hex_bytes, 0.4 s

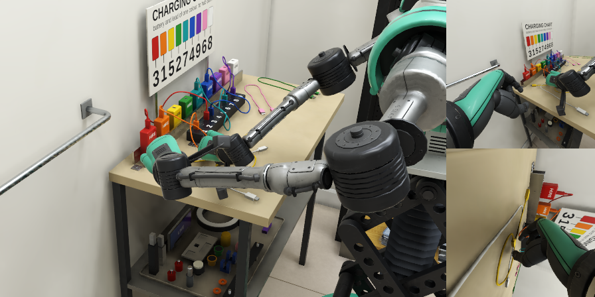R 21 724 1215, 33 58 75, -91 0 41, 15, tips 16 26 124, 15 69 125, 6 43 73, -10 40 65, -22 39 58. L -69 581 936, 20 78 60, 54 42 -73, 15, tips 15 -26 124, 15 -68 125, 6 -43 74, -10 -40 66, -21 -39 59. Base. Camera 744, 2 50 87, 100 -4 0

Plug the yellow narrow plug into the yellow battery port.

6AA7F870E800800800D8D7F780E8027FD7EB803800800800800800800800800800800800800800800800D85800800800800800800800800800800800800800800800800800800
